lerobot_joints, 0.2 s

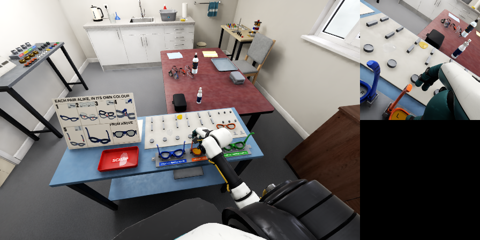R joints -8 19 115 16 -63 21, 426 -288 67, 10 17 -98, 98 -16 7, 53, tips 15 13 125, 24 81 126, 6 81 126, -10 40 66, -21 39 59. Torso joints 462. Base. Head -23 47. Camera 64 -34 714, 63 -26 -73, -39 -92 0
{"j1.pos": -8.1, "j2.pos": 19.0, "j3.pos": 115.1, "j4.pos": 15.8, "j5.pos": -63.5, "j6.pos": 20.8, "grip.pos": 56, "thumb_x.pos": 15.1, "thumb_y.pos": 12.5, "thumb_z.pos": 124.6, "index_x.pos": 24.0, "index_y.pos": 80.7, "index_z.pos": 125.8, "middle_x.pos": 6.3, "middle_y.pos": 81.2, "middle_z.pos": 125.5, "ring_x.pos": -9.7, "ring_y.pos": 39.8, "ring_z.pos": 65.8, "little_x.pos": -21.2, "little_y.pos": 38.9, "little_z.pos": 59.4, "t1.pos": 462.4, "forward.pos": 0.0, "left.pos": 0.0, "turn_left.pos": 0.0, "pan.pos": -22.9, "tilt.pos": 47.1}

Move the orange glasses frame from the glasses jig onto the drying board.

{"j1.pos": -13.8, "j2.pos": 18.7, "j3.pos": 118.9, "j4.pos": 15.5, "j5.pos": -60.9, "j6.pos": 20.5, "grip.pos": 56, "thumb_x.pos": 15.1, "thumb_y.pos": 12.6, "thumb_z.pos": 124.6, "index_x.pos": 24.0, "index_y.pos": 80.7, "index_z.pos": 125.7, "middle_x.pos": 6.2, "middle_y.pos": 81.5, "middle_z.pos": 125.5, "ring_x.pos": -9.8, "ring_y.pos": 39.8, "ring_z.pos": 65.9, "little_x.pos": -21.0, "little_y.pos": 39.0, "little_z.pos": 59.0, "t1.pos": 462.4, "forward.pos": 0.0, "left.pos": -0.1, "turn_left.pos": 0.0, "pan.pos": -22.9, "tilt.pos": 47.1}
